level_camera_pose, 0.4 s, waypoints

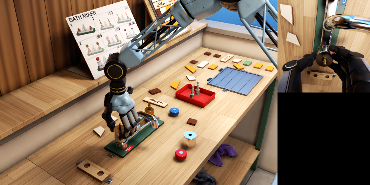R -86 731 995, 0 100 0, 85 0 -52, 46, tips 0 -33 176, 30 25 176, 0 36 178, -30 25 176. Camera 820, -1 49 87, 100 2 0
R478683499500600500585500448046t500500500i500500500m500500500r500500500

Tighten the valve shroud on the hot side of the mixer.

R479683499500600500522500402031t500522493i500496500m500482496r500496500
